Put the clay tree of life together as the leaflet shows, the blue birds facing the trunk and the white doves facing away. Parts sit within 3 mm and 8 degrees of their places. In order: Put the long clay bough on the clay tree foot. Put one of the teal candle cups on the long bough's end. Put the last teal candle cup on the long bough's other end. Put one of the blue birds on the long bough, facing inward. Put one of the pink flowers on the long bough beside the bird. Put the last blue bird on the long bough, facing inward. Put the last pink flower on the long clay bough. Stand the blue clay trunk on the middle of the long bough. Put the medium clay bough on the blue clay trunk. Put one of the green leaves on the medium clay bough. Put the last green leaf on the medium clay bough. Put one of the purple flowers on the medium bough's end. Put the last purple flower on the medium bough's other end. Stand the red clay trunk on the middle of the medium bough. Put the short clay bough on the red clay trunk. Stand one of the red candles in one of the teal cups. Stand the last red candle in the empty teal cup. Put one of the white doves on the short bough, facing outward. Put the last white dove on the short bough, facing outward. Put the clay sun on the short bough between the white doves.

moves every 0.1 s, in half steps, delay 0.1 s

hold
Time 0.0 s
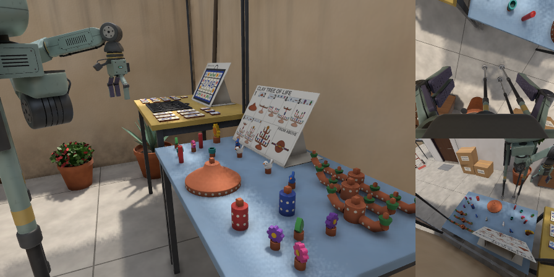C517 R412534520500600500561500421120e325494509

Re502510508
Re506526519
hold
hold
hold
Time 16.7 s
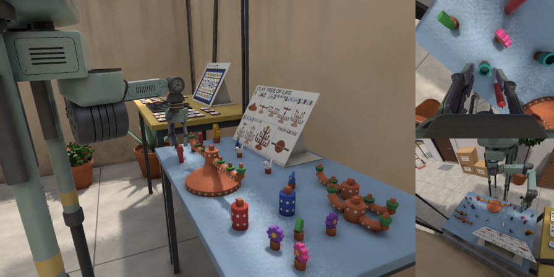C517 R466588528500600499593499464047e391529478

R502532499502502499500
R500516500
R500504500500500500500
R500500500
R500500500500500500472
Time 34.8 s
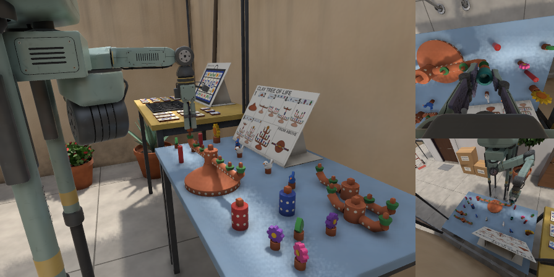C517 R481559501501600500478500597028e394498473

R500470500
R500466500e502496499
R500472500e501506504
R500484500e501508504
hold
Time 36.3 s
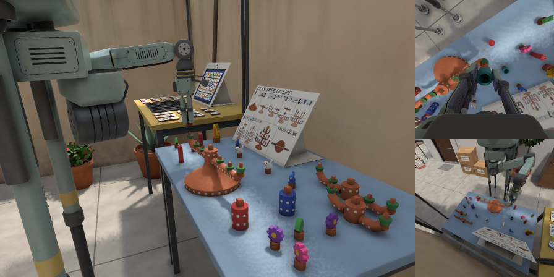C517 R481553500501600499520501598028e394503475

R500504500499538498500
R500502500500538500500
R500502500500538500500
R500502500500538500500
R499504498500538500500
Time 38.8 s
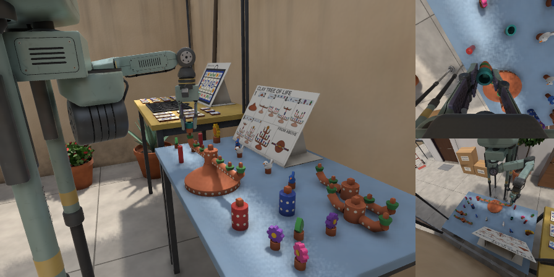C517 R481560500499600497600501496028e395509478

hold
hold
R500500500500486500500
R500500500500470500500
R500500500500464500500
R498500501500468500500
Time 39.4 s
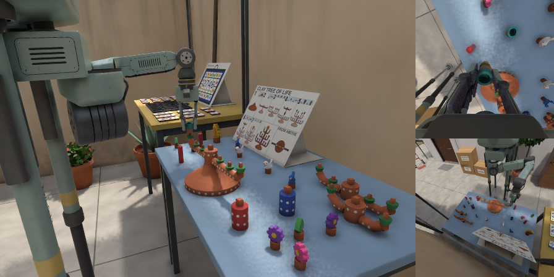C517 R481561500499600497600501506028e395509477

R498500501500480500500
hold
R500500500500498500500
hold
hold
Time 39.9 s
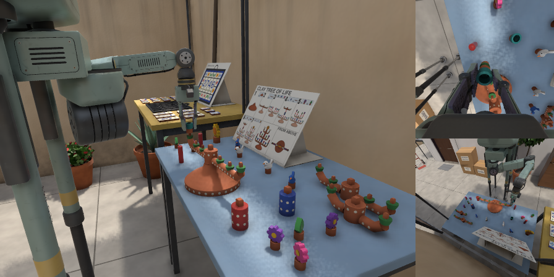C517 R480561500500600496598501522028e394508477

R501500502500486500500
R501500502500472500500
R500500500500466500500
R500500500500466500500
R500500500500478500500
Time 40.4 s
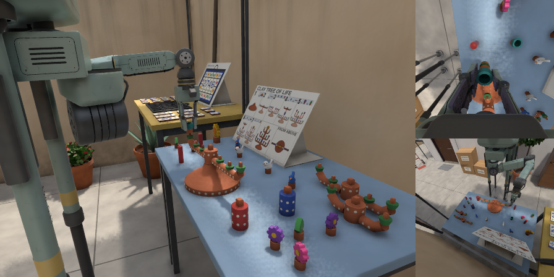C517 R481561500501600496593501538028e394506476

hold
hold
R500500500500486500500
R500500500500472500500
R500500500500466500500
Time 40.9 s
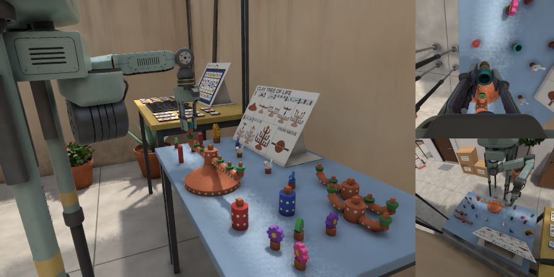C517 R481561500501600496587501550028e394505476

R500500500500466500500
R500500500500478500500
hold
hold
R500500500500486500500
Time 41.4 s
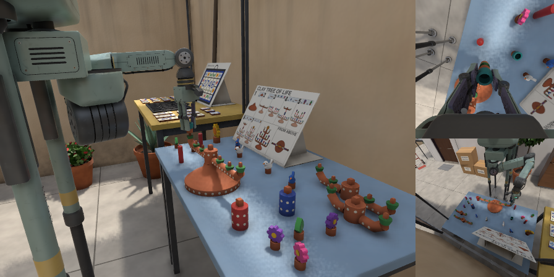C517 R481561500502600497573501568028e393504475

R500500500500472500500
R500500500500464500500
R500500500500466500500
R500500500500480500500
hold
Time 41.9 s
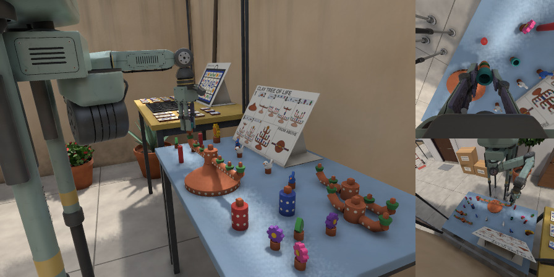C517 R481561500502600497556501583028e393502474

hold
R500500500500486500500
R500500500500470500500
R500500500500464500500
R498500501500466500500e498500499
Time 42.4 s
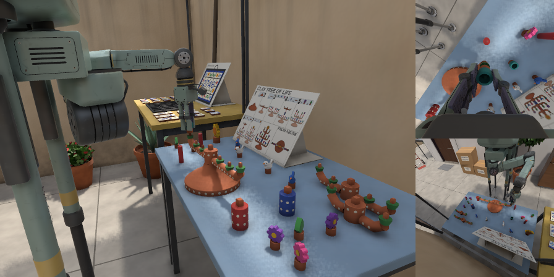C517 R481561500503600497545501589028e393500474

R498500501500480500500
hold
hold
R500500500501486502500
R500500500501472502500
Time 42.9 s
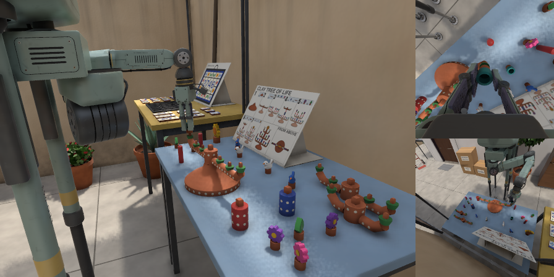C517 R480561500503600498530501595028e392500473

R500500500500464500500
R500500500500466500500e494506500
R500500500500478500500
hold
hold
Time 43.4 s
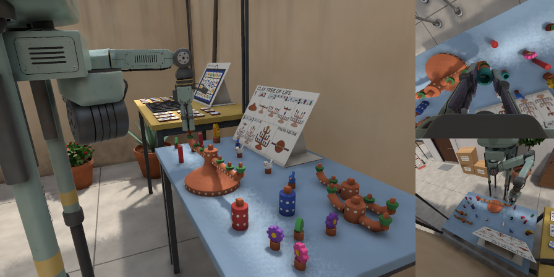C517 R480561500503600499504501600028e392500473

R500500500500486500500
R500500500500472500500
R500500500500464500500e496508501
R500500500502468499500e493526506
R500500500500480500500
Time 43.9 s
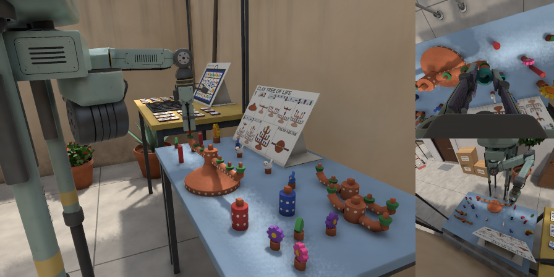C517 R480561500503600499491501600028e392499473

R500500500500492500500
hold
hold
R500484500
R500470500
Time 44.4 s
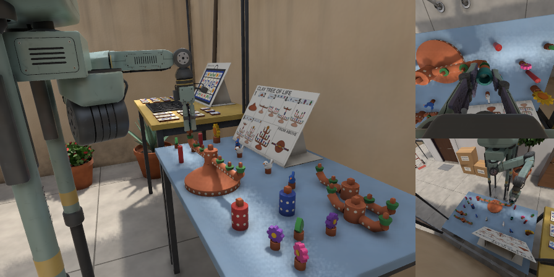C517 R480561500504600500478501598028e392502474

R500464500
R500472500
R500484500
hold
hold
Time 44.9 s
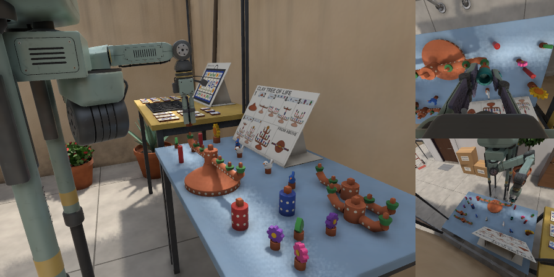C517 R480554500504600500478501598028e392499473

hold
R500502500500516500500
R500504500500530500500
R500504500500536500500
R500502500500538500500
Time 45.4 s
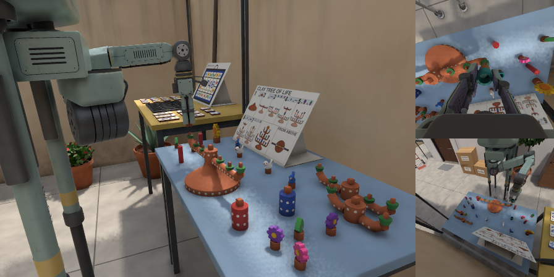C517 R480554500503600499492501600028e392500473

R500502500500538500500
R500502500500540500500
R500502500500538500500
R500502500500538500500
R500504500500538500500
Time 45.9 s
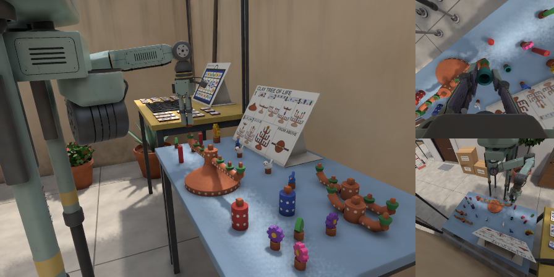C517 R480555500503600498524501597028e392504475

R502504499500538500500
R502502499500538500500
R500502500500538500500
R498502501500538500500
R500502500500538500500
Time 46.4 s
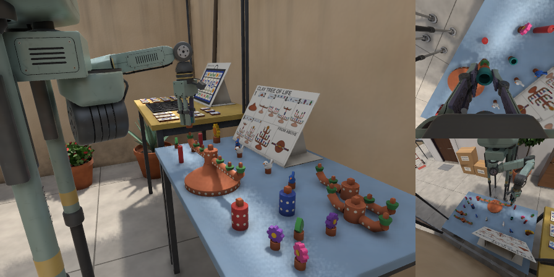C517 R480556500503600497559501581028e393508476

R500502500501538502500
R500502500501538502500
R501502502500538500500
R500502500500538500500
R500502500500538500500e502500501
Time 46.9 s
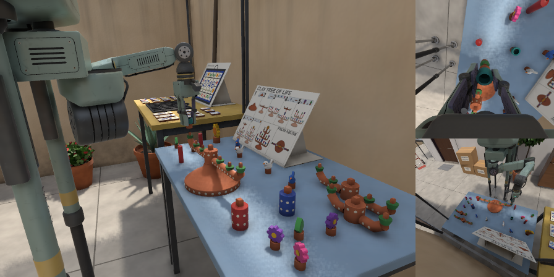C517 R480556500501600497581501559028e394511478

R500502500500538500500e501480496
R500502500500538500500
R500502500500538500500
R500502500500536500500
R500502500500538500500e501506502
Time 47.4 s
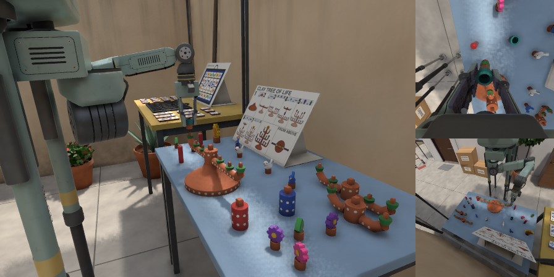C517 R480557500500600497597501524028e395510478

R500504500500538500500
R500506500500534500500
R500512500500522500500
R500516500
R500514500500502500500
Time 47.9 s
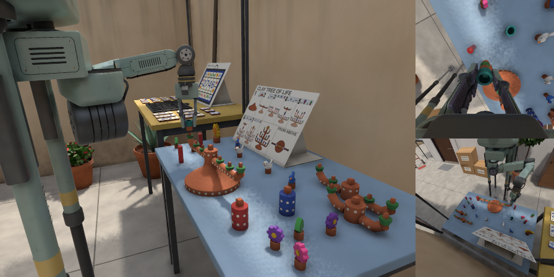C517 R480559500499600497600501497028e395512479

R500510500
R500508500
R500506500
hold
hold
